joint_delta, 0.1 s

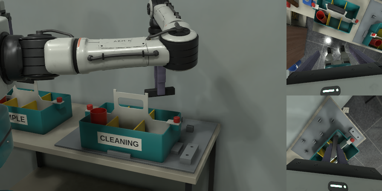R joints 77 96 -64 101 93 -102 87, 335 -542 1024, 0 -1 -100, -99 -16 0, 19. L joints 118 12 -86 93 -62 98 -96, 369 -5 1147, 0 0 -100, 0 -100 0, 128. Torso joints 383. Base. Camera -713 -421 1376, 94 -6 -33, -7 -100 -2

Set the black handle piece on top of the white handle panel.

R509489525553522467693481 L500501500501500500500500 B500500500
